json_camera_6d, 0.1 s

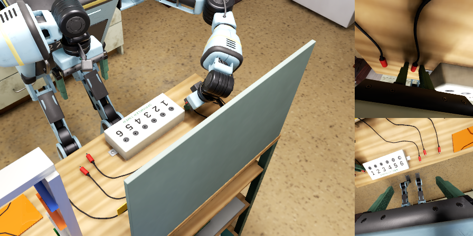R -243 -89 995, -4 65 76, -78 46 -43, 110. L 48 -46 1307, -36 26 90, -76 47 -44, 27. Camera 981, 4 -65 -76
{"right": {"position": [-0.243, -0.089, 0.995], "rotation": [0.629, 0.607, -0.486, -0.777, 0.461, -0.429], "gripper": 0.110}, "left": {"position": [0.048, -0.046, 1.307], "rotation": [0.538, 0.843, -0.032, -0.764, 0.471, -0.441], "gripper": 0.027}}

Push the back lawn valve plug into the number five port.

{"right": {"position": [-0.243, -0.089, 0.995], "rotation": [0.629, 0.607, -0.486, -0.777, 0.461, -0.429], "gripper": 0.110}, "left": {"position": [0.048, -0.046, 1.307], "rotation": [0.539, 0.841, -0.036, -0.764, 0.471, -0.441], "gripper": 0.027}}
